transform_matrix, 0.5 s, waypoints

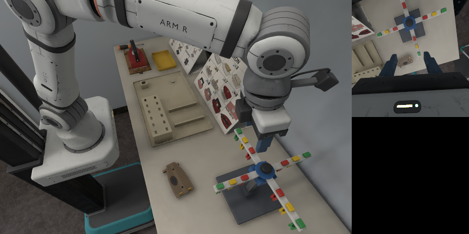R 534 -350 452, 17 -4 -99, -23 -97 0, 60. Base. Camera 306 -519 811, 16 60 -78, 95 -31 -4
matrix: 0.959 -0.228 0.166 0.534 -0.225 -0.974 -0.037 -0.350 0.170 -0.002 -0.985 0.452; gripper: 0.060
base: 0.000 0.000 0.000

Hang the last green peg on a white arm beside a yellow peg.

done
